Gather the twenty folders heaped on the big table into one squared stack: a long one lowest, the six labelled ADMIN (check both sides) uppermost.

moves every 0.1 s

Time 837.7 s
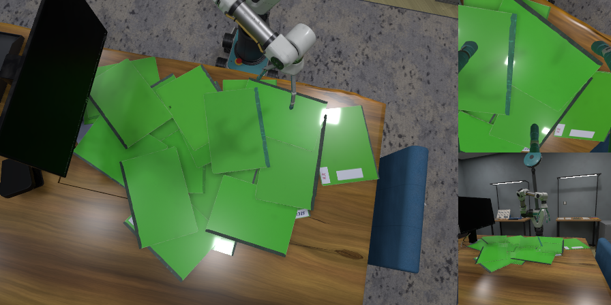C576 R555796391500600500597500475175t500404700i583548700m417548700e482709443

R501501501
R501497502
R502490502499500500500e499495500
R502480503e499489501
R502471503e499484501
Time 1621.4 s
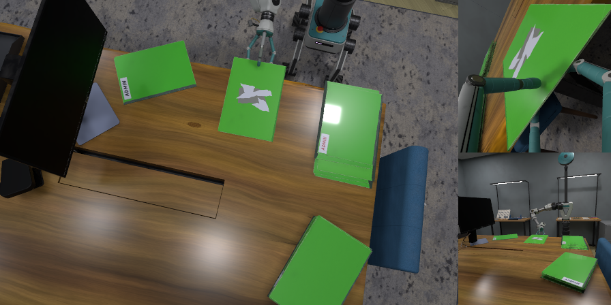C576 R537850440482530406506595529043t500506688i533520699m466520699e512782573

Rt500512496
Rt500512496
Rt500511496
Rt500512495
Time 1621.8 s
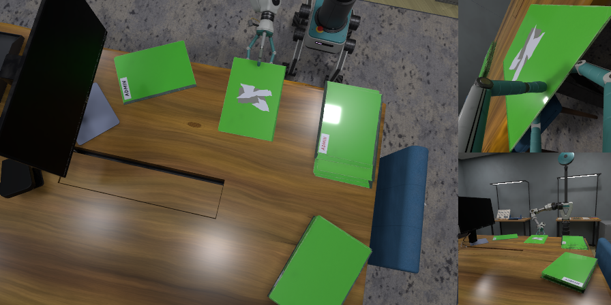C576 R537850440482530406506595529051t500514687i534523699m466523700e512782573

Rt500513494
R501496501t500515492i500496500
R501488501499500501500t500516490
R500475500498501501500
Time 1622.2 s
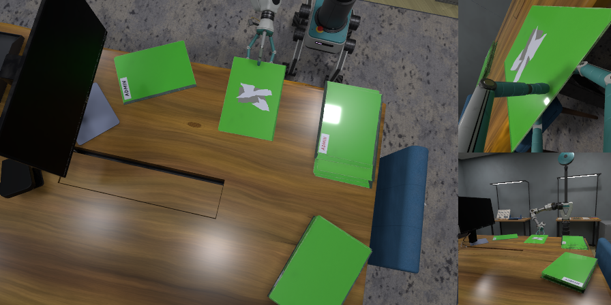C576 R537848440482529406505596529057t500519686i534526699m466526699e512781574

R498461498495502502500
R489454490494508502500
R474453479494517502500e499498487
R461456468496526501500
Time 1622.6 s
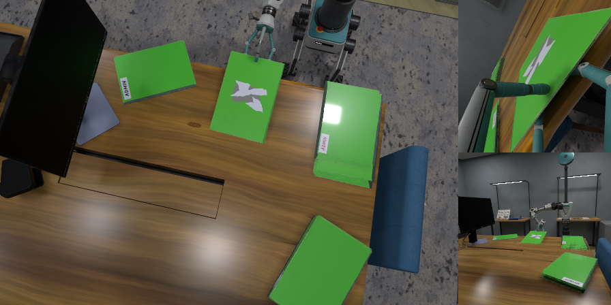C576 R530833436470523407507597522060t500519686i534529699m465529699e511778574

R453460462497531501500t500511494
R450463459498533501500t500515491
R447466458498534502500t500516489
R445474455499535502500t500517487
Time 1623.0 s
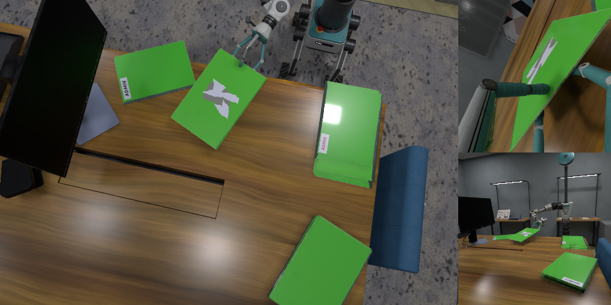C576 R511820423438521424513598517061t500520686i534530699m465530700e513785558

R443485453499536501500t500517487e526521419
R443498453499536501500t500517487
R445509454499535501500
R451515460499531501500
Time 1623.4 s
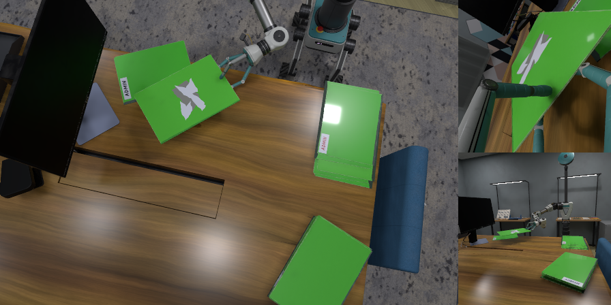C576 R489820408413520454518598510063t500523683i534530699m465530700e523792531

R461516468499525500500
R474512479500517500500
R486506489
R495502497500504501500
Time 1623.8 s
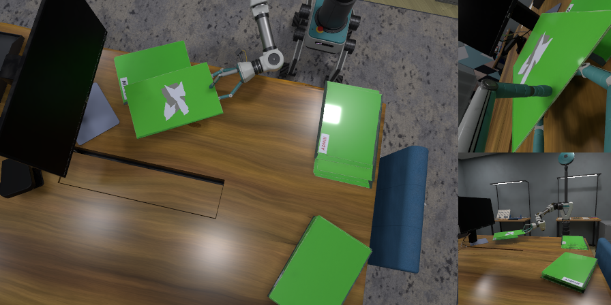C576 R480824402406521472520598507063t500523683i534530699m465530700e536795513

R499500500
hold
R501500501499500501500
hold
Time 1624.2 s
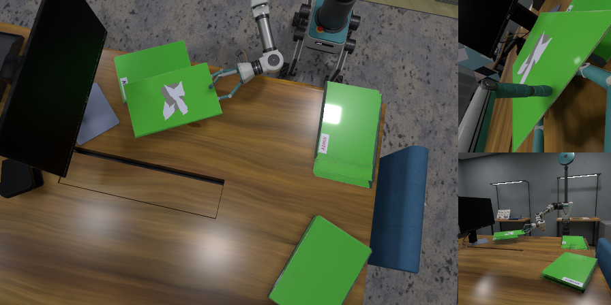C576 R480824402406521472520598506063t500523683i534530699m465530700e537796512

R501500501
hold
B505499506
B513496516
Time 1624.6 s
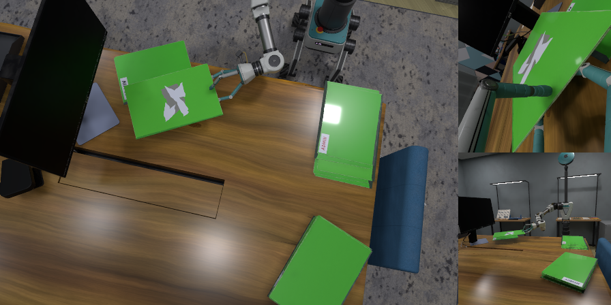C576 R481824399406520471519598506063t500523683i534530699m465530700e537796510

B523494528
B533492540
B542490551
R501500500500500501500 B550488560
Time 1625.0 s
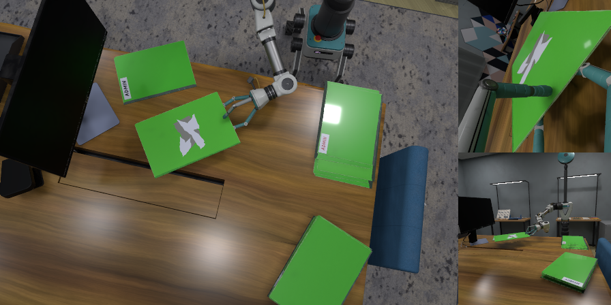C576 R498824362411520459519598509063t500523683i534530699m465530700e539796484

B555487567
B559487572
B562487574
R503498501 B563487575
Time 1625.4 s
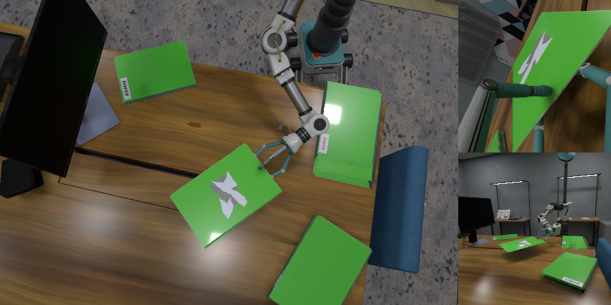C576 R536824308422520440516598513063t500523683i534530699m465530700e549796437

B561487574
B558487571
B553488566
B547489558
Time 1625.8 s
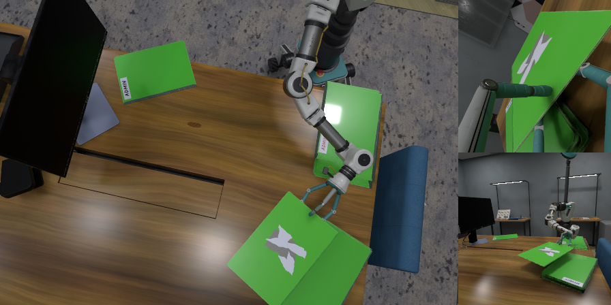C576 R584824265437520425513598516063t500523683i534530699m465530700e569796392

B540490548
B531492538
B521495527
B511497514
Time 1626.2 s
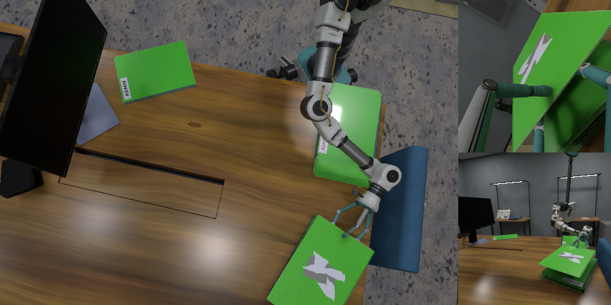C576 R611824247445520419511598517063t500523683i534530699m465530699e585796370

hold
hold
hold
hold
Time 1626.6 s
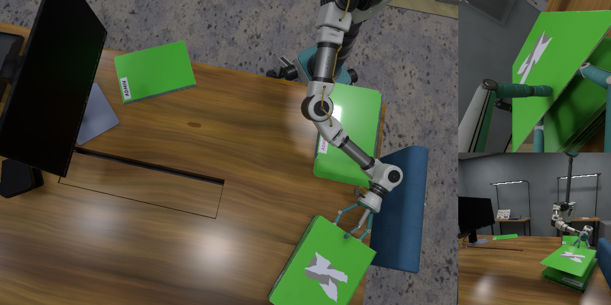C576 R611824247445520419511598517063t500523683i534530699m465530700e585796368

hold
hold
R502507504500499500500
R503515506501499499500
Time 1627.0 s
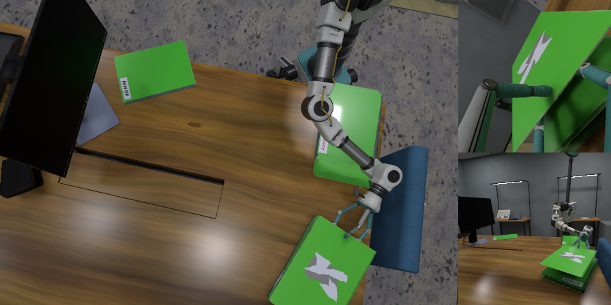C576 R611825248446521419511598517063t500523683i534530699m465530699e585796369

R504522508502499498500
R504524508502499498500
R503522506
R501518504
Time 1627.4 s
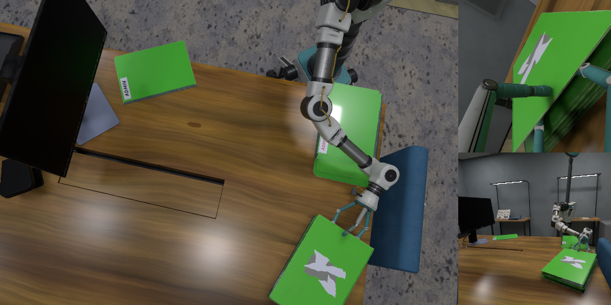C576 R612833250447524419513597520063t500523683i534530699m465530700e585799370

R501511502
hold
R501501501
hold
hold
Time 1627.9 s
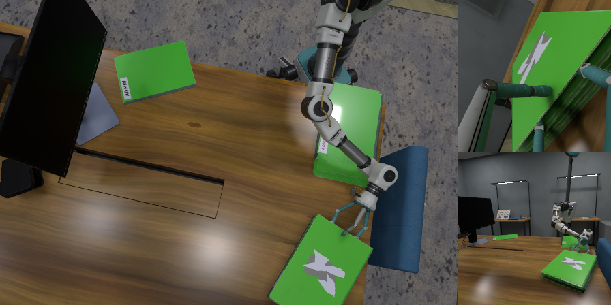C576 R612835250447524419513597520063t500523683i534530699m465530700e586800370

Rt500481511i507504500m496502500
Ri511506500m495503500
Rt500481510i514508499m493504500
R500500502500500500500t500487506i504503500m495504500
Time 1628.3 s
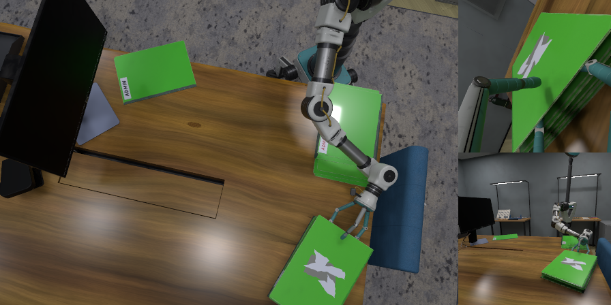C576 R612835250447524419513597520063t500503694i545535699m459534700e586800370

Rt500498501i495499500m499500500
Rt500502499i487496500m504497500
Rt500506498i483494500m509494500
Ri484493499m512492499
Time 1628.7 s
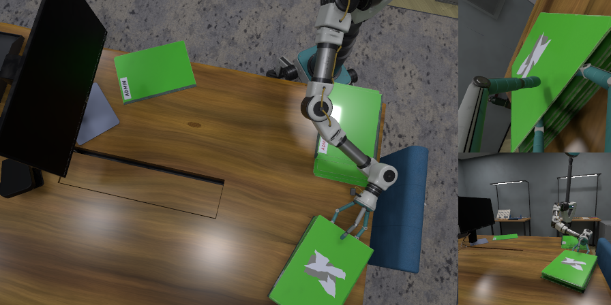C576 R612836250447524419513597520051t500504694i531531699m464531700e586800370

Ri491494500m504497500
Rt500500499i503500500m498501500
R501499501i512504501m493504501
Ri519506500m496503500
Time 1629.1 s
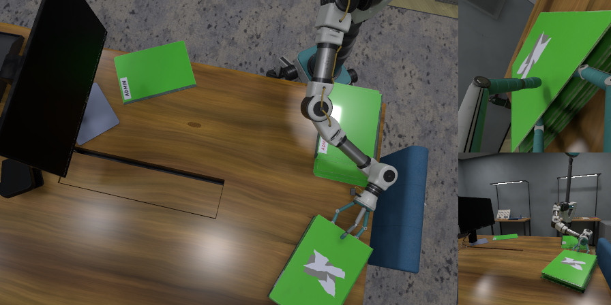C576 R612835250447524419513597520053t500505693i534531700m463531700e586800370

Ri520505500
Ri513503499
Ri498500500m501498500
R500499501501500499500t500473506i481483500m511487500
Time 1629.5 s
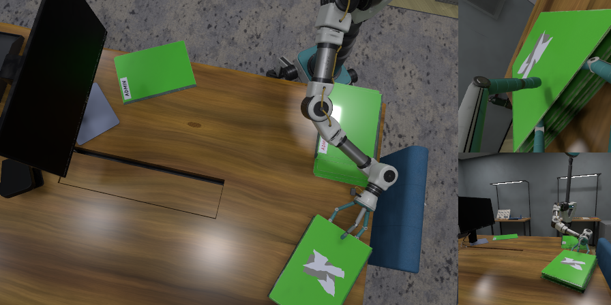C576 R612835250447524419513597520061t500504693i546534699m463532700e586800370

R499498500507500495500t500460507i486486501m508488500
R498496499515500490500t500459505i497492500m501491500
R498494499521500486500t500468501i510503500m487501500
R500494501522500485500t500480500i514506500m484505500
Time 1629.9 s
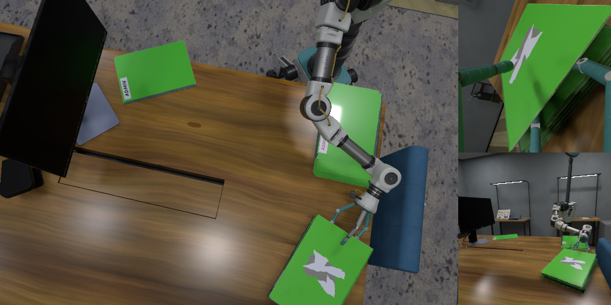C576 R611836249450543425524590536079t500454700i541524700m462523700e584797369

R505494506518500488500i509504500m485505500
R509495513513500491500i503502500m490504499
R513493519509500494500m494502499
R513488522507500495500m501500500
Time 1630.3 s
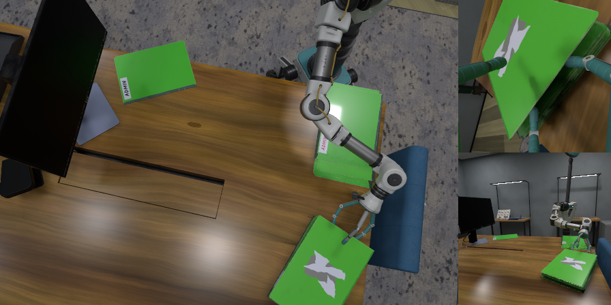C576 R615835254456559432533581549097t500447700i547528700m449528699e583793368

R513474521507500496500m504499500
R512462519506500496500e497481494
R510459515505500497500
R508466512504500497500
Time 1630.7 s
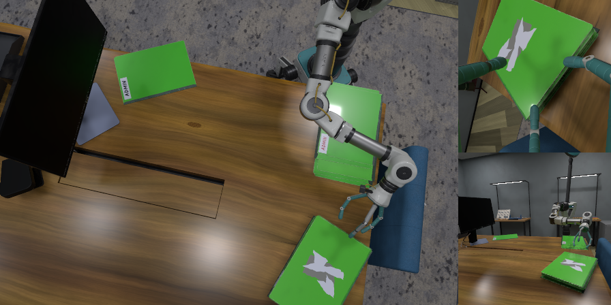C576 R619824260459565436536576554094t500447700i546527700m453527699e581789367

R504479508
hold
hold
R501499502
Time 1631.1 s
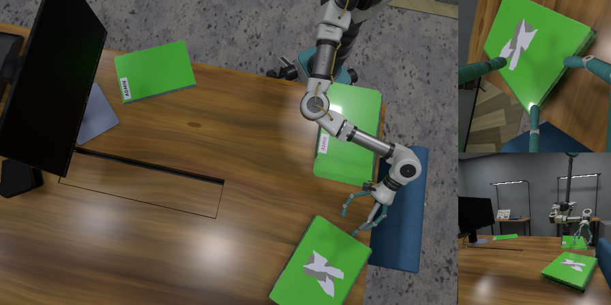C576 R619820261460567438537574556094t500447700i546527700m453527699e581787366

hold
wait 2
R489499510499492501500t500502500i498498500m503498501
R476498519498484502500t500508500i493496500m508496501
R460497530497475502500t500512500i490494500m511494500
